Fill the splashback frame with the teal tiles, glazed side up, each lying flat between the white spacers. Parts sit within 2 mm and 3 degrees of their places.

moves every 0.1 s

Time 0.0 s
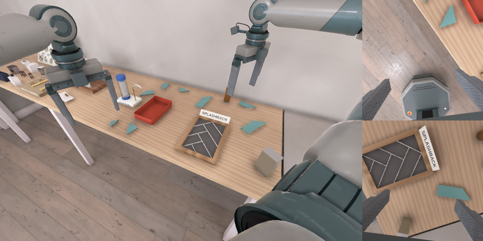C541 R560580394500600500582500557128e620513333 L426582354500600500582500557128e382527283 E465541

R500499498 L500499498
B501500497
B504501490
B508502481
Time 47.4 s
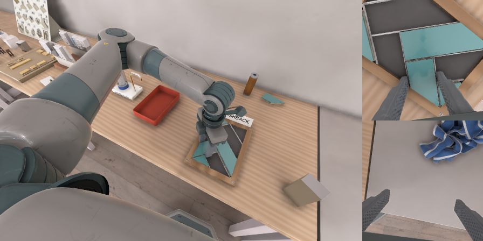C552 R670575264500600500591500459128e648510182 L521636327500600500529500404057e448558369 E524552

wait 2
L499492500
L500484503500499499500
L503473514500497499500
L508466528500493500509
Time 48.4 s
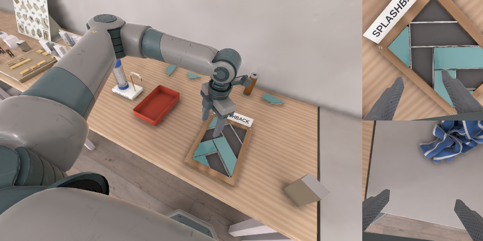C552 R670575264500600500591500459128e649510182 L527622345500600500543500410075e445549370 E524552

L518495563500485500500e507495500
L518499563501486499500
L518502563501486499500
L518504562501486499500
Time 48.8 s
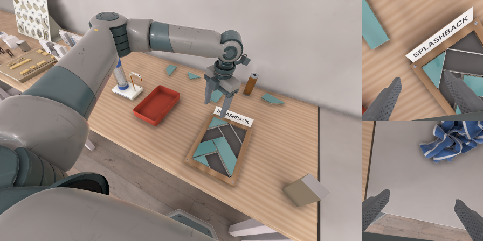C552 R670575264500600500591500459128e648510182 L534622367500600499558499418084e448548370 E524552

L518506563501486500500
L518508562501486500500e530506497
L518509562502486500500e535504496
L518510560502487500500
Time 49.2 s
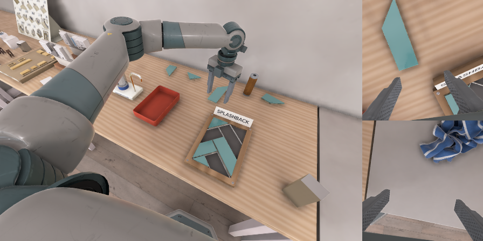C552 R670576264500600500591500459128e649510181 L539624386500600498569499428084e458550369 E524552

L516511553502488500500
L513510544501489499500
L508510530502492499500
L504509518502494500500
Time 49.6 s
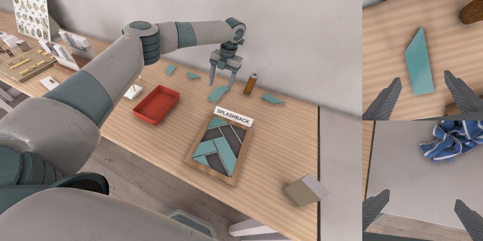C552 R669575264500600500591500459128e648510181 L545628405500600498580499440084e469553366 E524552

L501505508502497500500
L500502503
hold
hold
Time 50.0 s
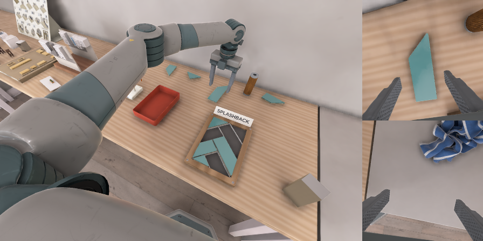C552 R669575264500600500591500459128e648510181 L546629408500600500581500442084e471554366 E524552

hold
L499504499500500500497
L499509500500500500491
L499515500
L499517500500500500494
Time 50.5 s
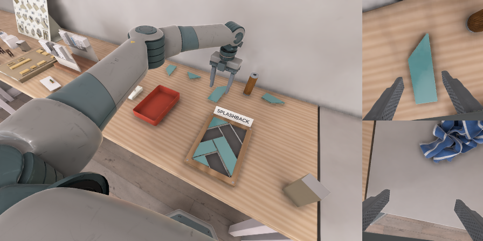C552 R669575264500600500591500459128e648510181 L546632408500600500581500442075e472555366 E524552

L499516499
L499513499500500500494e505505496
L498509499
L499505499
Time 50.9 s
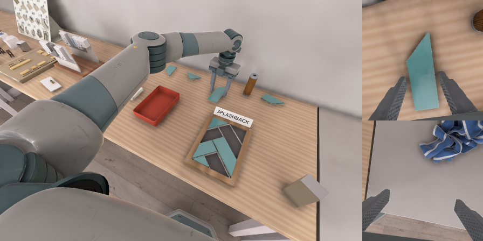C552 R669576264500600500591500459128e648510181 L546638408500600500581500442063e473558365 E524552

hold
L499500499
hold
hold
hold
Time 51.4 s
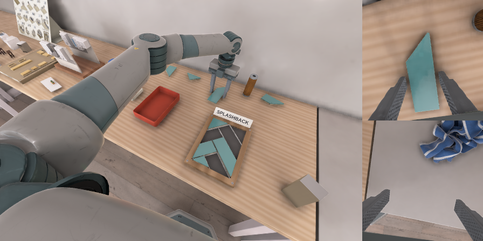C552 R669577264500600500591500459128e649511181 L546640408500600500581500442063e473560365 E524552

hold
hold
L498498499
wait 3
L499499499500500500460
L499499499500500500460
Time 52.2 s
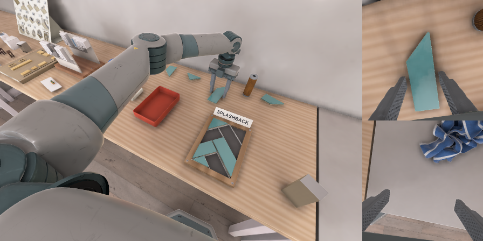C552 R669577264500600500591500459128e649511181 L546639408500600500581500442063e473559365 E524552

L499499499500500500460
hold
hold
L499499499500500500490
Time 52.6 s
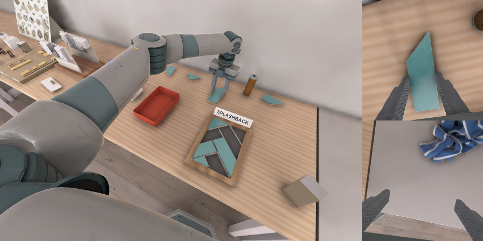C552 R669577264500600500591500459128e649511181 L546640408500600500582500442050e473559365 E524552

L499498499500500500490
L499492498500501499490
L500484497500503499500
L503470490501510500500
L507460480500518500500
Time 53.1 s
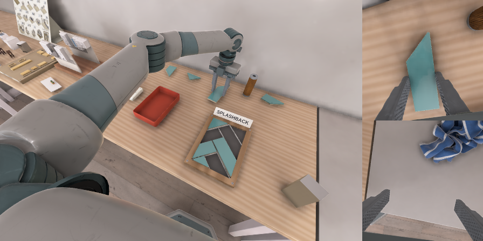C552 R669577264500600500591500459128e649511181 L546635407500600500579500439050e472557365 E524552

L510458470500528500500
L511462464500534500500
L511471460500537500500e500483501
L510478459500538500500e501485501
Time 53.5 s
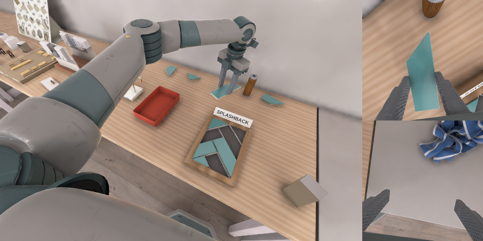C552 R669577264500600500591500459128e649511181 L550623397500600501556500417050e470550366 E524552

L508485457499538500500
L507488457499539500500
L505492456499539500500
L503494456500538500500
